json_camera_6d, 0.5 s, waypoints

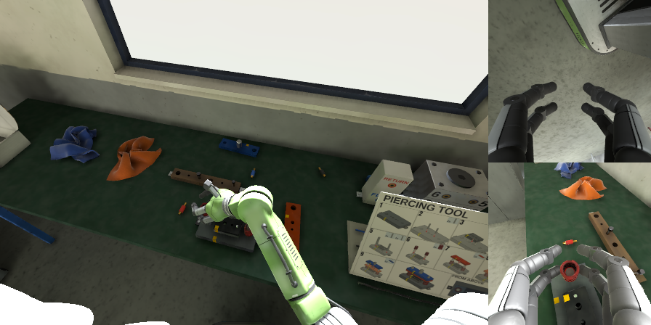R -135 135 734, -65 13 75, 51 -66 55, 22, tips 19 -19 146, 18 19 146, -18 21 147, -18 -21 147. L -365 790 739, 1 85 53, 78 33 -54, 39, tips 18 28 147, 18 -28 146, -18 -28 146, -18 28 147. Base. Head 0 50. Camera 1648, 0 -64 -77
{"right": {"position": [-0.135, 0.135, 0.734], "rotation": [-0.566, -0.740, -0.365, 0.508, -0.661, 0.553], "gripper": 0.022, "thumb": [0.019, -0.019, 0.146], "index": [0.018, 0.019, 0.146], "middle": [-0.018, 0.021, 0.147], "ring": [-0.018, -0.021, 0.147]}, "left": {"position": [-0.365, 0.790, 0.739], "rotation": [0.632, -0.414, 0.656, 0.775, 0.331, -0.538], "gripper": 0.039, "thumb": [0.018, 0.028, 0.147], "index": [0.018, -0.028, 0.146], "middle": [-0.018, -0.028, 0.146], "ring": [-0.018, 0.028, 0.147]}, "base": [0.000, 0.000, 0.000], "head": [0.002, 0.872]}

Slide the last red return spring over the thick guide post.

{"right": {"position": [-0.135, 0.169, 0.773], "rotation": [-0.565, -0.740, -0.364, 0.508, -0.660, 0.553], "gripper": 0.022, "thumb": [0.019, -0.020, 0.146], "index": [0.018, 0.019, 0.146], "middle": [-0.018, 0.002, 0.139], "ring": [-0.018, -0.001, 0.139]}, "left": {"position": [-0.365, 0.790, 0.739], "rotation": [0.632, -0.414, 0.656, 0.775, 0.331, -0.538], "gripper": 0.040, "thumb": [0.018, 0.028, 0.147], "index": [0.018, -0.028, 0.147], "middle": [-0.018, -0.028, 0.147], "ring": [-0.018, 0.028, 0.146]}, "base": [0.000, 0.000, 0.000], "head": [0.001, 0.872]}
